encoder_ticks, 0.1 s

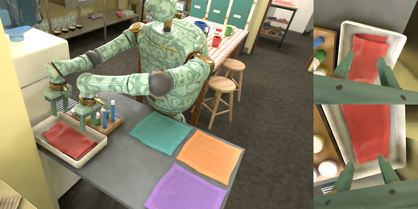R joints 80 5 -48 59 94 -130 -25, 645 -83 129, 8 3 -100, 94 34 9, 50. L joints 113 16 -111 80 -108 87 -33, 587 82 130, 9 4 -100, 93 35 10, 49. Torso joints 230. Base. Camera 888 807 816, -56 -59 -58, -77 63 11
2960,2105,1500,2725,3114,571,1767,50,3330,2233,788,2957,814,3043,1672,49,230,0,0,2048

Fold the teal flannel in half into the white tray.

2980,2096,1501,2713,3134,552,1781,50,3349,2238,791,2956,824,3060,1654,49,230,0,0,2048
